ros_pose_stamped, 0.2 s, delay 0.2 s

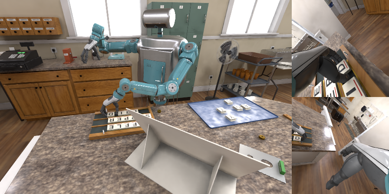R 421 -343 314, 0 0 -100, 100 0 0, 96, tips 15 -12 123, 21 106 124, 4 106 125. L 549 -50 37, 0 0 -100, -71 70 0, 50, tips 15 -15 125, 21 -79 126, 4 -79 126. Base. Camera 996 546 542, -71 -51 -48, -58 81 -1
right_pose: {position: {x: 0.4206, y: -0.3426, z: 0.3141}, orientation: {x: 0.707, y: 0.707, z: 0.001, w: 0.001}}
right_gripper: {position: 0.0960}
right_thumb: {thumb_x: 0.0150, thumb_y: -0.0120, thumb_z: 0.1231}
right_index: {index_x: 0.0212, index_y: 0.1056, index_z: 0.1243}
right_middle: {middle_x: 0.0041, middle_y: 0.1063, middle_z: 0.1253}
left_pose: {position: {x: 0.5489, y: -0.0502, z: 0.0369}, orientation: {x: -0.386, y: 0.923, z: 0.000, w: 0.000}}
left_gripper: {position: 0.0498}
left_thumb: {thumb_x: 0.0152, thumb_y: -0.0145, thumb_z: 0.1245}
left_index: {index_x: 0.0206, index_y: -0.0794, index_z: 0.1257}
left_middle: {middle_x: 0.0044, middle_y: -0.0794, middle_z: 0.1255}
base: {forward: 0.0000, left: 0.0000, turn_left: 0.000}

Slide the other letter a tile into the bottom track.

right_pose: {position: {x: 0.4207, y: -0.3423, z: 0.3143}, orientation: {x: 0.707, y: 0.707, z: 0.001, w: 0.001}}
left_pose: {position: {x: 0.5490, y: -0.0486, z: 0.0505}, orientation: {x: -0.386, y: 0.923, z: 0.001, w: 0.002}}
left_gripper: {position: 0.0513}
left_thumb: {thumb_x: 0.0152, thumb_y: -0.0135, thumb_z: 0.1245}
left_index: {index_x: 0.0205, index_y: -0.0796, index_z: 0.1257}
left_middle: {middle_x: 0.0045, middle_y: -0.0799, middle_z: 0.1254}
base: {forward: 0.0001, left: 0.0000, turn_left: 0.000}
